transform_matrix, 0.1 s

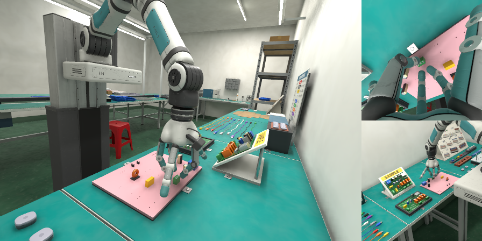R 653 -157 38, 0 0 -100, -100 0 0, 23, tips 0 -20 147, 113 -37 129, 12 15 146, -12 16 147, -113 -37 130. Base. Camera 850 -522 275, -47 86 -22, 86 50 9
matrix: -0.004 -1.000 -0.002 0.653 -1.000 0.004 0.000 -0.157 0.000 0.002 -1.000 0.038; gripper: 0.023; thumb: 0.000 -0.020 0.147; index: 0.113 -0.037 0.129; middle: 0.012 0.015 0.146; ring: -0.012 0.016 0.147; little: -0.113 -0.037 0.130
base: 0.000 0.000 0.000

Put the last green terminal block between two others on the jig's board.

matrix: -0.004 -1.000 -0.002 0.652 -1.000 0.004 0.000 -0.157 0.000 0.002 -1.000 0.033; index: 0.112 -0.037 0.130; middle: 0.011 0.015 0.146; ring: -0.012 0.015 0.147; little: -0.112 -0.036 0.130
